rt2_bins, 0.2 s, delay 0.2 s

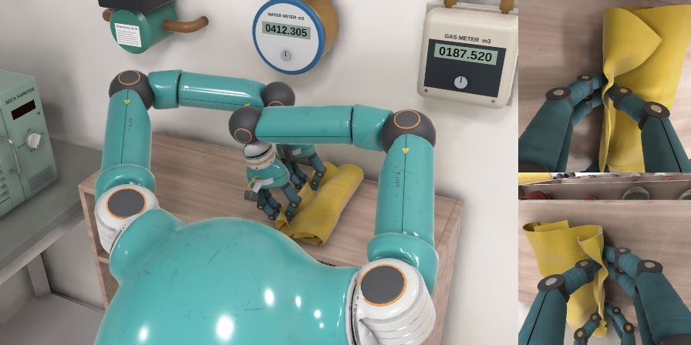R 385 90 33, 22 -20 -95, -2 98 -21, 0, tips 0 -10 146, 12 2 147, -12 2 148. L 516 87 33, 22 -22 -95, 1 -97 23, 0, tips 0 8 146, 12 -4 148, -12 -4 146. Base. Camera -571 -391 789, 74 42 -52, 47 -88 -3

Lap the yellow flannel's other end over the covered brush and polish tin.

0 127 136 126 143 128 128 70 128 110 127 128 143 127 128 143 127 128 136 127 144 128 128 99 128 143 127 128 113 126 128 114 126 128 128 128
